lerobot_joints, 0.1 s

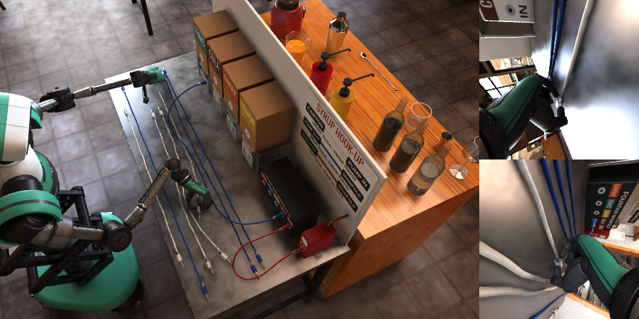R joints 49 11 -37 77 -23 -106 17, 574 -247 803, -32 -67 -67, 94 -31 -13, 9, tips 17 29 107, 18 63 106, 6 43 74, -10 40 66, -22 39 59. L joints 49 44 -32 69 8 -64 -3, 629 533 804, -9 73 -68, -99 0 13, 10, tips 17 -29 107, 17 -66 108, 6 -43 74, -10 -40 66, -21 -39 60. Torso joints 203. Base. Camera 437 -936 2192, 23 51 -83, 91 -42 0
{"right_j1.pos": 48.8, "right_j2.pos": 11.0, "right_j3.pos": -37.2, "right_j4.pos": 77.4, "right_j5.pos": -23.2, "right_j6.pos": -106.2, "right_j7.pos": 17.3, "right_grip.pos": 9, "right_thumb_x.pos": 17.3, "right_thumb_y.pos": 29.4, "right_thumb_z.pos": 106.5, "right_index_x.pos": 17.8, "right_index_y.pos": 63.4, "right_index_z.pos": 106.5, "right_middle_x.pos": 6.4, "right_middle_y.pos": 43.5, "right_middle_z.pos": 74.4, "right_ring_x.pos": -9.9, "right_ring_y.pos": 40.2, "right_ring_z.pos": 66.1, "right_little_x.pos": -21.6, "right_little_y.pos": 39.0, "right_little_z.pos": 59.2, "left_j1.pos": 49.4, "left_j2.pos": 44.5, "left_j3.pos": -32.3, "left_j4.pos": 69.4, "left_j5.pos": 7.8, "left_j6.pos": -64.3, "left_j7.pos": -2.7, "left_grip.pos": 11, "left_thumb_x.pos": 17.4, "left_thumb_y.pos": -29.0, "left_thumb_z.pos": 106.7, "left_index_x.pos": 17.3, "left_index_y.pos": -65.6, "left_index_z.pos": 108.3, "left_middle_x.pos": 6.1, "left_middle_y.pos": -43.2, "left_middle_z.pos": 74.5, "left_ring_x.pos": -9.5, "left_ring_y.pos": -40.0, "left_ring_z.pos": 66.2, "left_little_x.pos": -21.3, "left_little_y.pos": -39.0, "left_little_z.pos": 60.0, "t1.pos": 203.1, "forward.pos": 0.0, "left.pos": 0.0, "turn_left.pos": 0.0}

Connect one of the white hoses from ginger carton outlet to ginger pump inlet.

{"right_j1.pos": 49.0, "right_j2.pos": 10.6, "right_j3.pos": -37.4, "right_j4.pos": 76.0, "right_j5.pos": -22.8, "right_j6.pos": -105.7, "right_j7.pos": 17.2, "right_grip.pos": 8, "right_thumb_x.pos": 17.3, "right_thumb_y.pos": 32.3, "right_thumb_z.pos": 106.5, "right_index_x.pos": 17.8, "right_index_y.pos": 62.4, "right_index_z.pos": 108.5, "right_middle_x.pos": 6.3, "right_middle_y.pos": 43.5, "right_middle_z.pos": 74.5, "right_ring_x.pos": -9.9, "right_ring_y.pos": 40.2, "right_ring_z.pos": 66.5, "right_little_x.pos": -21.3, "right_little_y.pos": 39.0, "right_little_z.pos": 59.3, "left_j1.pos": 50.0, "left_j2.pos": 43.6, "left_j3.pos": -32.8, "left_j4.pos": 67.3, "left_j5.pos": 7.9, "left_j6.pos": -63.9, "left_j7.pos": -3.4, "left_grip.pos": 10, "left_thumb_x.pos": 17.4, "left_thumb_y.pos": -32.0, "left_thumb_z.pos": 106.7, "left_index_x.pos": 17.3, "left_index_y.pos": -64.6, "left_index_z.pos": 110.3, "left_middle_x.pos": 5.5, "left_middle_y.pos": -43.3, "left_middle_z.pos": 74.3, "left_ring_x.pos": -9.5, "left_ring_y.pos": -40.0, "left_ring_z.pos": 65.4, "left_little_x.pos": -21.2, "left_little_y.pos": -39.1, "left_little_z.pos": 60.1, "t1.pos": 202.2, "forward.pos": 0.0, "left.pos": 0.0, "turn_left.pos": 0.0}
